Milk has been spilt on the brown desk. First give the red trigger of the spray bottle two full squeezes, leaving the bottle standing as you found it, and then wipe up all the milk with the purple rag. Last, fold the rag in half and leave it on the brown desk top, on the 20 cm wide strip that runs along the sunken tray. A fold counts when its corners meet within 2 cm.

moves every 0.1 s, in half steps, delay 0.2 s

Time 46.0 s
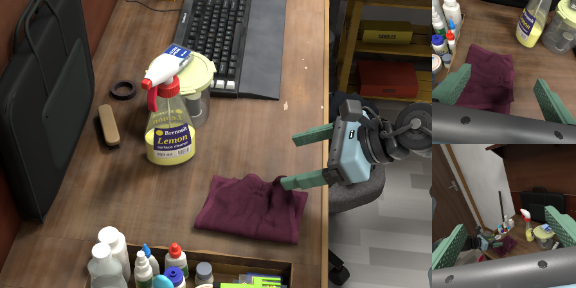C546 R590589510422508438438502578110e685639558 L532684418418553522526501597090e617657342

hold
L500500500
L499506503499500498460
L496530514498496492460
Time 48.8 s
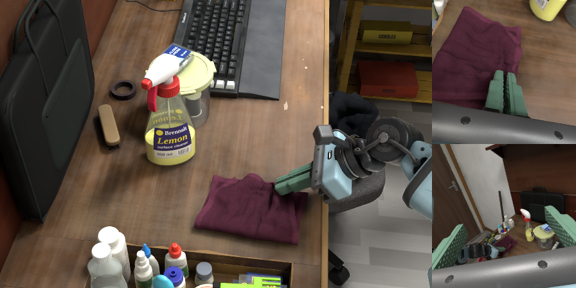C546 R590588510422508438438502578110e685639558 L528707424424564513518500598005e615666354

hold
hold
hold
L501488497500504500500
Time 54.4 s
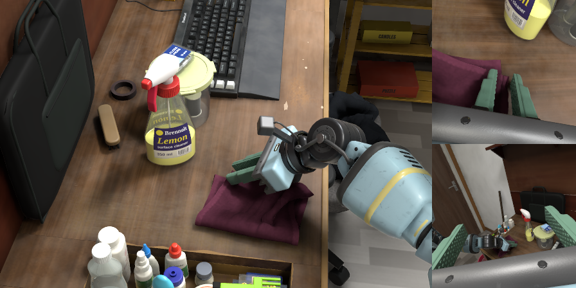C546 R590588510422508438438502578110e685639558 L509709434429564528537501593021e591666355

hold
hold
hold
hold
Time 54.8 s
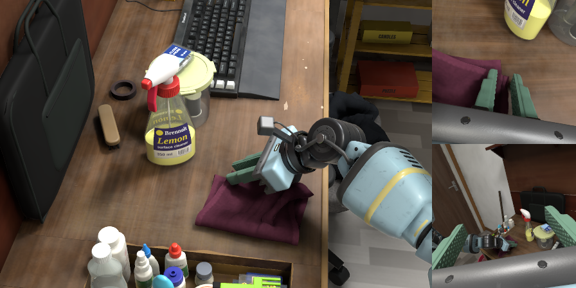C546 R590588510422508438438502578110e685639558 L509709434429564528537501593021e591666355

hold
hold
hold
hold
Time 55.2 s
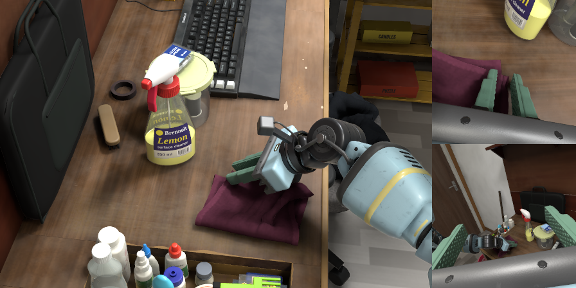C546 R590588510422508438438502578110e685639558 L509709434429564528537501593021e591666355

hold
hold
hold
hold
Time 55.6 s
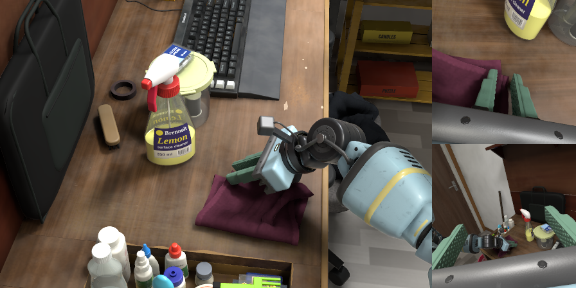C546 R590588510422508438438502578110e685639558 L509709434429564528537501593021e591666355

hold
hold
hold
hold
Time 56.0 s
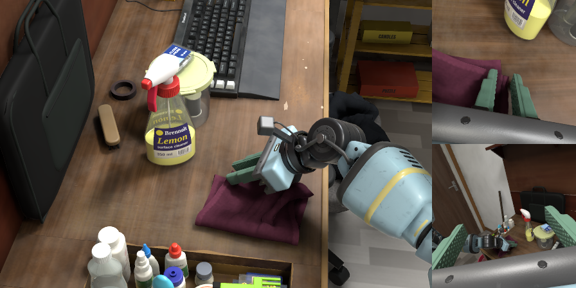C546 R590588510422508438438502578110e685639558 L509709434429564528537501593021e591666355

hold
hold
hold
hold
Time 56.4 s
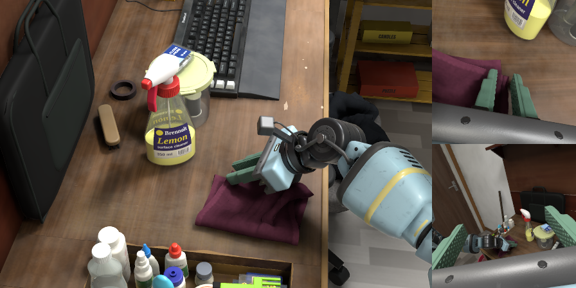C546 R590588510422508438438502578110e685639558 L509709434429564528537501593021e591666355

hold
hold
hold
hold
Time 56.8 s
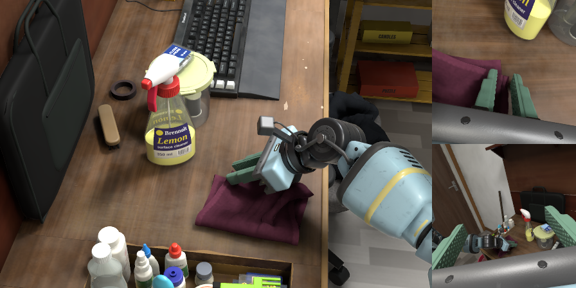C546 R590588510422508438438502578110e685639558 L509709434429564528537501593021e591666355

hold
hold
hold
hold
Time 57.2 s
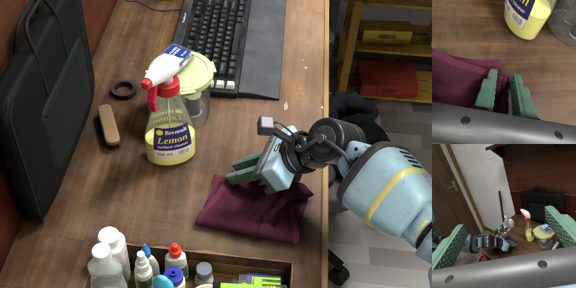C546 R590588510422508438438502578110e685639558 L509709434429564528537501593021e591666355

hold
hold
hold
hold
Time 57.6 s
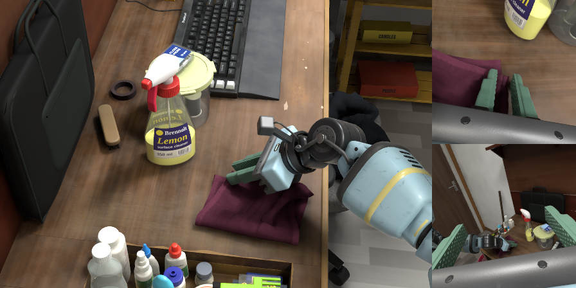C546 R590588510422508438438502578110e685639558 L509709434429564528537501593021e591666355

hold
hold
hold
hold
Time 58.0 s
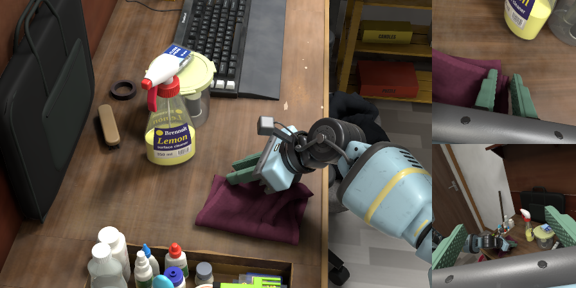C546 R590588510422508438438502578110e685639558 L509709434429564528537501593021e591666355

hold
hold
hold
hold
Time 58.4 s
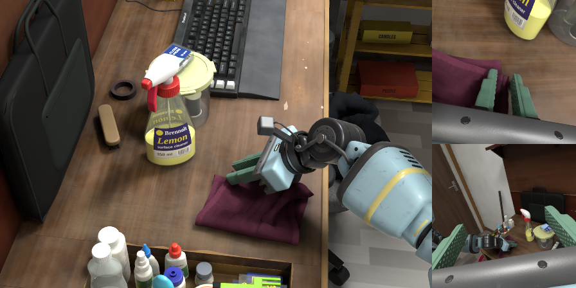C546 R590588510422508438438502578110e685639558 L509709434429564528537501593021e591666355

L500500500500500500490
L499500498
L498502496500500500491
L497500495500500500495
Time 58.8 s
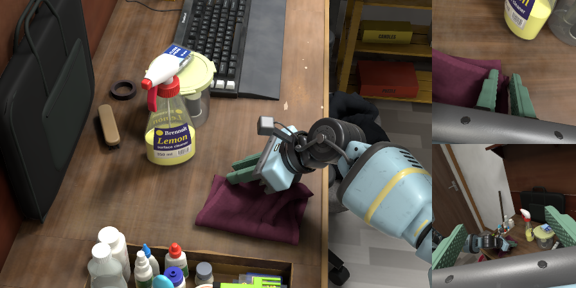C546 R590588510422508438438502578110e685639558 L509709434429564528537501593012e591666355

hold
L498498496
L500500496
hold
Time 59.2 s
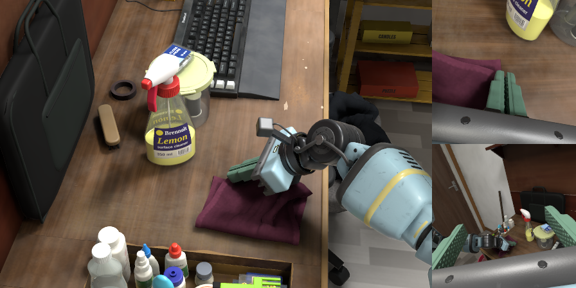C546 R590588510422508438438502578110e685639558 L509709434429564528537500593003e590665354

hold
hold
L486480492500498500500e496498497
L476460481500494500500
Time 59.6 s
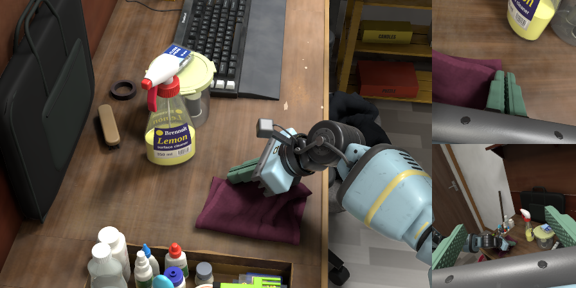C546 R590588510422508438438502578110e685639558 L509709433429564528537501593003e591665354

L470456475500494500500
L471460472
L470464466500498500500
L471468464
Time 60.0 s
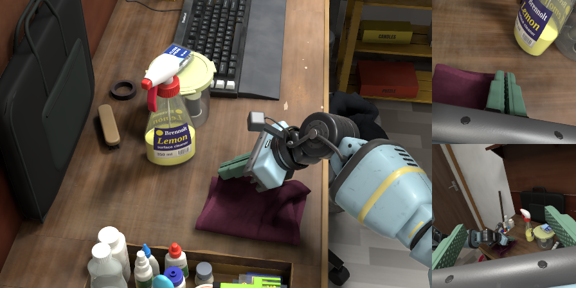C546 R590588510422508438438502578110e685639558 L504702429428564525534501594003e588663352

L471472459
L473474463e486474471
L483482477
hold
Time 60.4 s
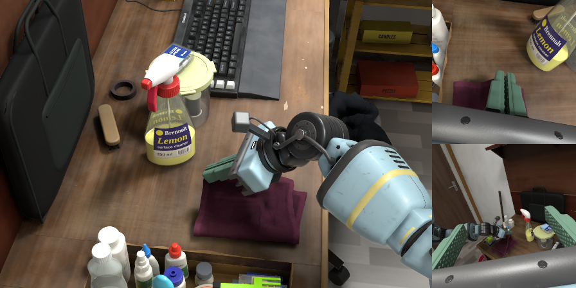C546 R590588510422508438438502578110e685639558 L498695420428564525533501594003e583657345

hold
hold
hold
hold
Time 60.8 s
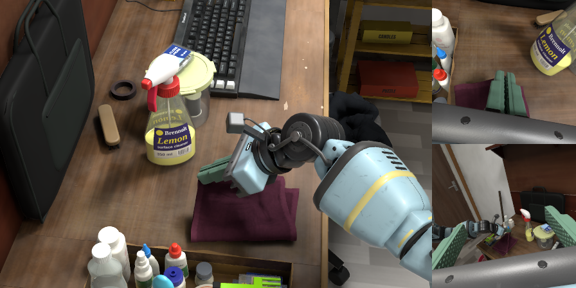C546 R590588510422508438438502578110e685639558 L496694419428564525533501594003e582655343

hold
L500512509500488500500
L502524520500478500500
L504530528500480500500
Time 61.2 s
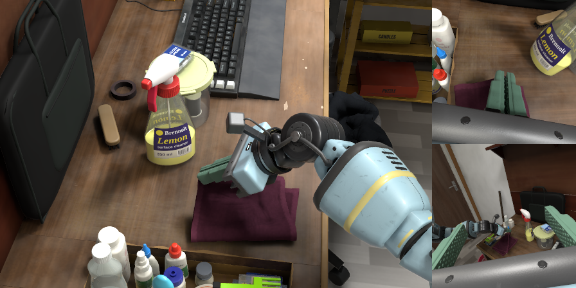C546 R590588510422508438438502578110e685639558 L496694419427564524532501595003e582655343

L505530527500488500500
L504520516
hold
hold
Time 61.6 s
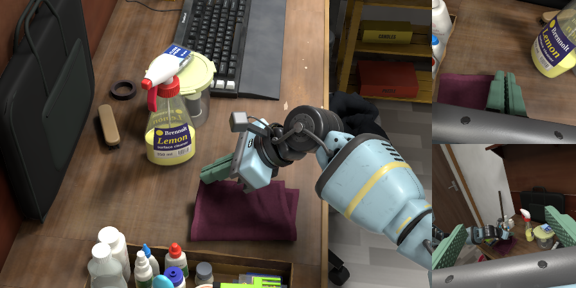C546 R590588510422508438438502578110e685639558 L497700424425564515520500598003e585664354

L500500500
L499502503
L501502513500498500500
L502506524500496500500
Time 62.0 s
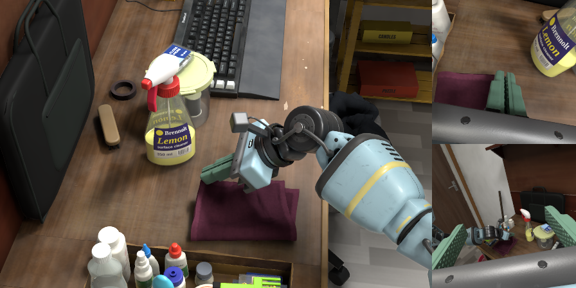C546 R590588510422508438438502578110e685639558 L497700425425564515520500598003e585664354

L502518520500496500500
L500528509
L502532504500498500500e514512517
L501532502500498500527
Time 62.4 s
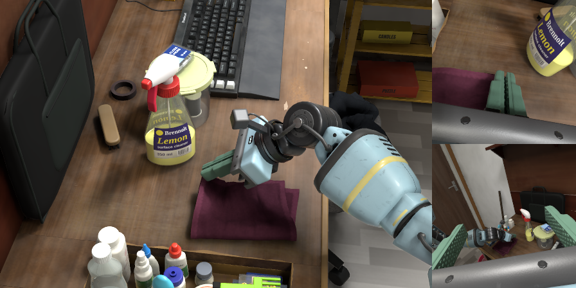C546 R590589510422508438438502578110e685639558 L497703428425564514518500598003e585667359

L501520502500498500500
L501504502
L501496502
L502492504
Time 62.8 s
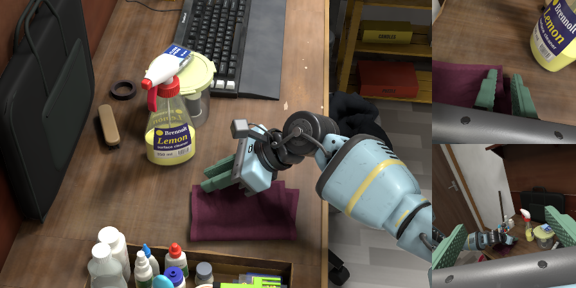C546 R590588510422508438438502578110e685639558 L497708429424564513517501599028e587669362

L505470504
L513448499500500500530
L535448492500498500500
L558464489
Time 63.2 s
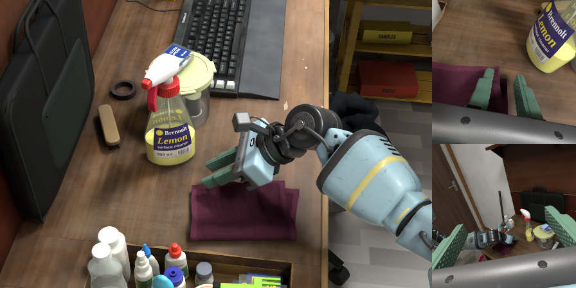C546 R590588510422508438438502578110e685639558 L498703430424564513517500599030e587668361

L574476485500496500500e557500480
L583484482500494500500e571500479
L589488479e574494478
L589488479498496501500
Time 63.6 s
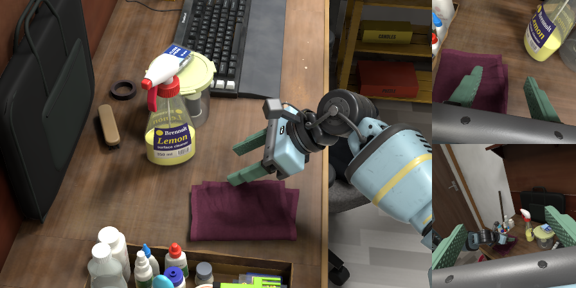C546 R590588510422508438438502578110e685639558 L511696427424564511514500599060e594667357

L589488479498494501500
L582488483500494500500
L551494488
hold
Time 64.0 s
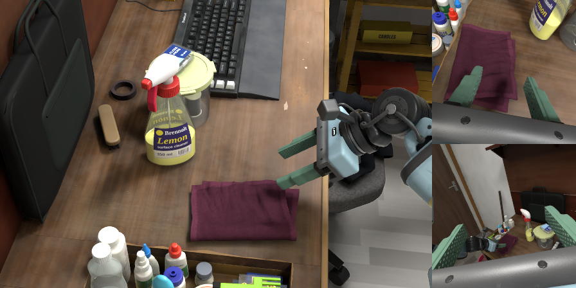C546 R590588510422508438438502578110e685639558 L531693422424564508511501599060e610665352

L500500500
L498500501
L497502504500500500476
L488518516500494500500
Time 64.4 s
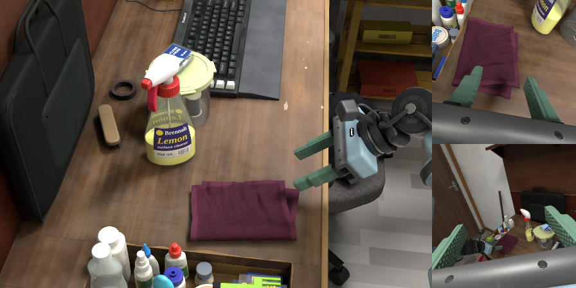C546 R590588510422508438438502578110e685639558 L535692421424564507510500600060e615664350

L478534530500488500500
L475542537500486500500
L478540530500488500500
L484538516500492500500
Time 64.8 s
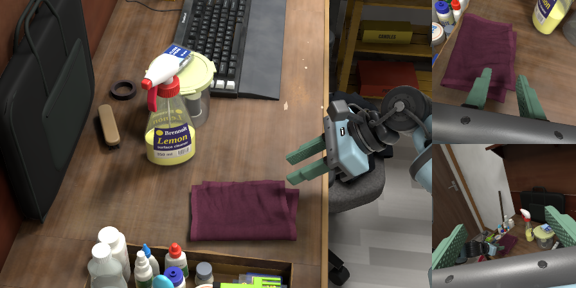C546 R590588510422508438438502578110e685639558 L532697425423564503504500600036e614667356

L489538506
L489538501
L493536499
L496522500
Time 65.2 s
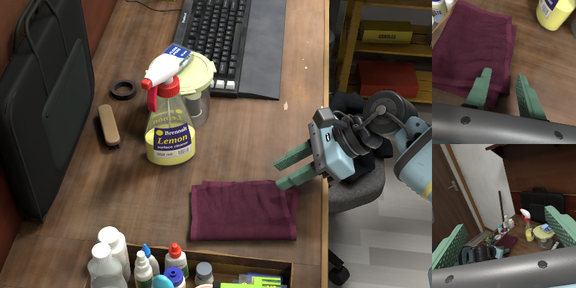C546 R590588510422508438438502578110e685639558 L528706429423564499499501600036e612671364

hold
hold
L500500500500500500488
hold
L500498500
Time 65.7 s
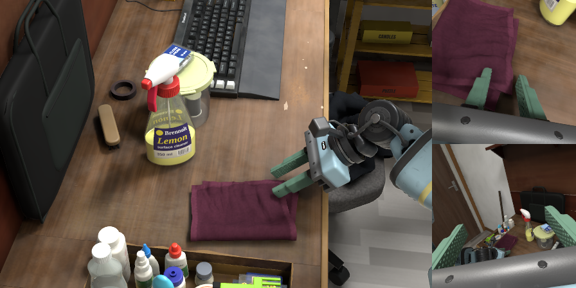C546 R590588510422508438438502578110e685639558 L527710429423564499499500600036e612671364

hold
L499500498500500500490
L501500497500500500490
L500500496500500500493
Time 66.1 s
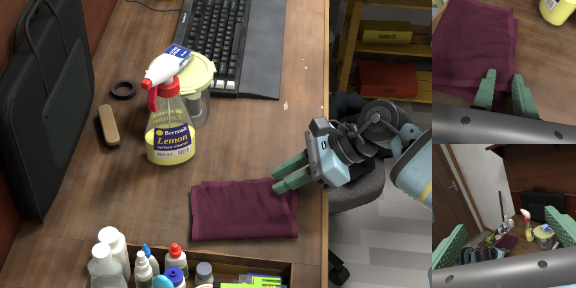C546 R590588510422508438438502578110e685639558 L527709429423564499499500600024e612671364

L500500496500500500493
L500500496
L500500496
L500500496
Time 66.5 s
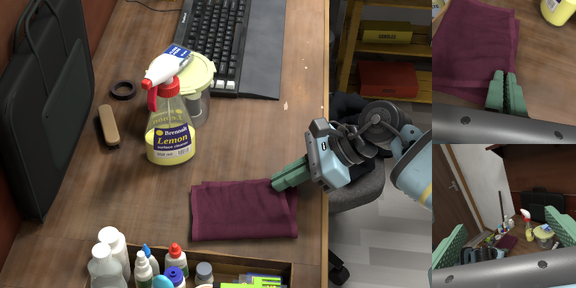C546 R590588510422508438438502578110e685639558 L527709428423564499499500600005e612671364

hold
hold
hold
L500482491500504500500e504494486
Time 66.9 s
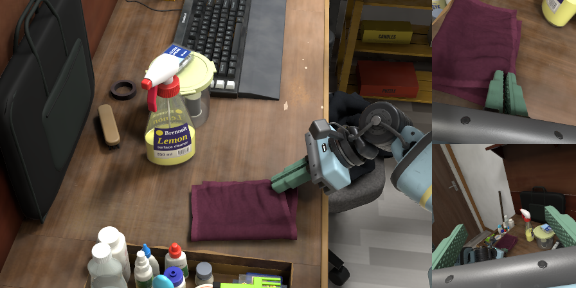C546 R590588510422508438438502578110e685639558 L527709427423564499499500600005e612671363

L499464482500508500500
L501460477500510500500
L504466475500508500500
L510470472500508500500
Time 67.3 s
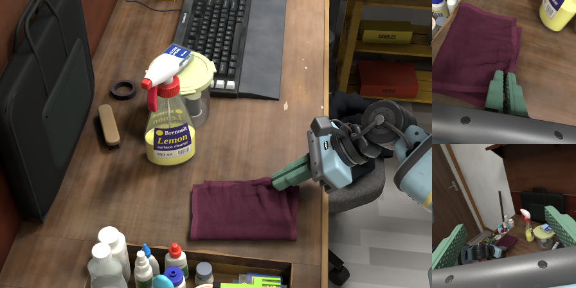C546 R590588510422508438438502578110e685639558 L527704425423564502503500600005e612669360

L511474471500510500500
L508486482
hold
hold
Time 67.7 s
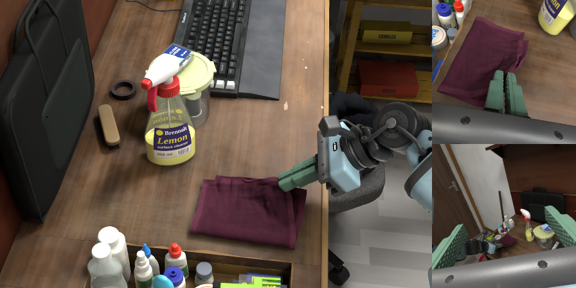C546 R590588510422508438438502578110e685639558 L529699419424564507510500600005e612664350

hold
hold
L493512513500494500500
L489524529500490500500
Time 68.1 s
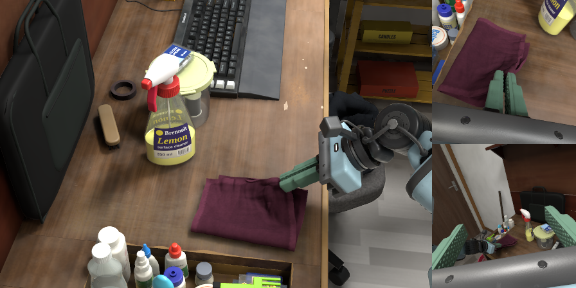C546 R590588510422508438438502578110e685639558 L529698419424564507510500600005e612663349

L489530534500490500500
L491530530500490500500
L493532524500492500500
L494532519500494500535
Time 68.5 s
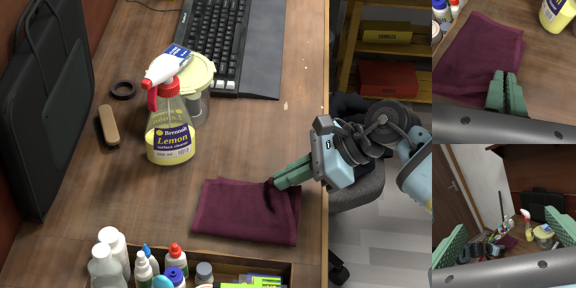C546 R590589510422508438438502578110e685639558 L527703424423564502503500600005e611668356

L495520512
L499506507
L502498504
L504492503
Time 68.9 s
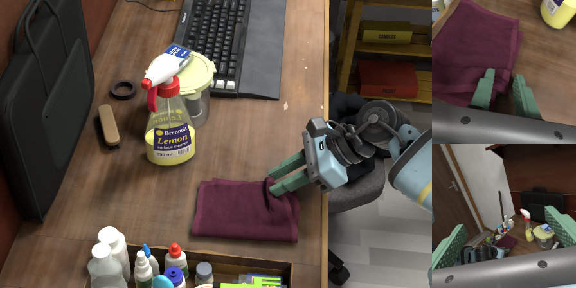C546 R590588510422508438438502578110e685639558 L526709428423564499499501600035e611671363

L510470501
L518452499e515498499
L515464499
hold
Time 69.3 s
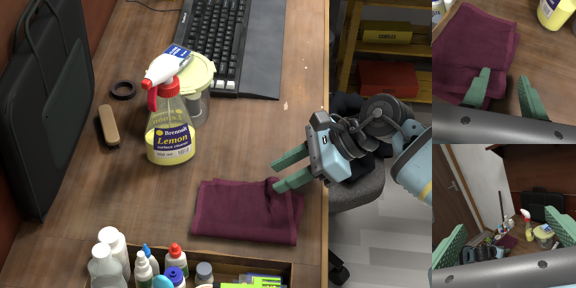C546 R590589510422508438438502578110e685639558 L528704428423564499500500600040e611671363

hold
hold
L517516498500508500490
L530532497500516500500
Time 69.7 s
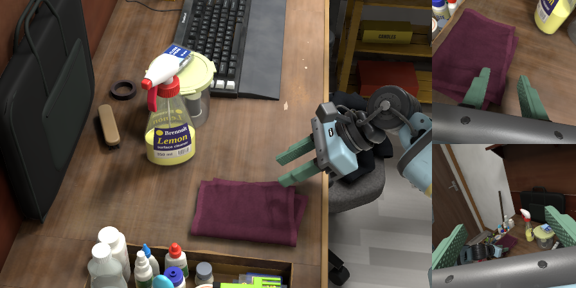C546 R590588510422508438438502578110e685639558 L529701428423564499500501600040e613671363

L519538497500512500500
L497534499
L492522502
hold
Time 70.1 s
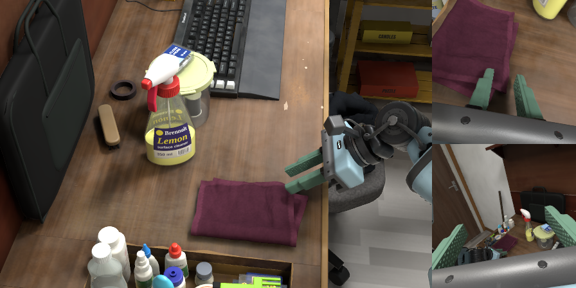C546 R590588510422508438438502578110e685639558 L533707428423564505507501600030e615669359

hold
L502500499500502500490
L500500500
hold
